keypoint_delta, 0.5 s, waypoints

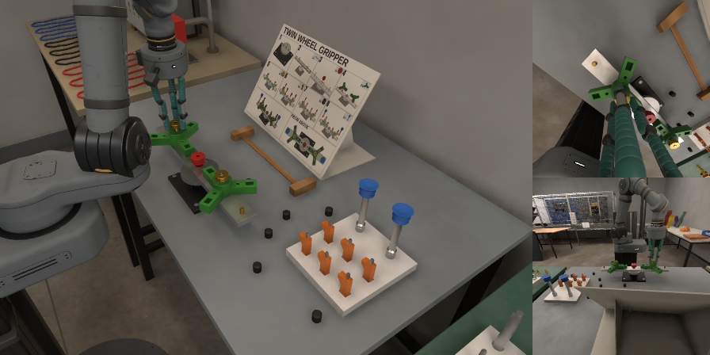R -234 536 897, 0 100 1, 83 -1 56, 30. Base. Camera 1523, 0 63 78, 100 0 0

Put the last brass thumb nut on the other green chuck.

R500506500510500507490500494
